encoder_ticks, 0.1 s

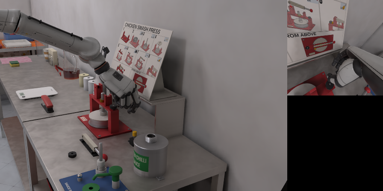R joints -2 15 99 -37 43 64, 728 0 142, 16 27 -95, 65 -76 -10, 36, tips 32 40 176, 33 98 178, 9 98 178, -14 57 94, -31 55 84. Torso joints 409. Base. Camera 185 -1100 615, 48 82 -33, 87 -49 2
2025,2223,3171,1631,2534,2774,36,32,40,176,33,98,178,9,98,178,-14,57,94,-31,55,84,409,0,0,2048

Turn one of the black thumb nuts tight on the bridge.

2030,2187,3219,1632,2518,2775,37,20,39,176,33,98,178,9,98,178,-14,57,94,-30,55,84,409,0,0,2048
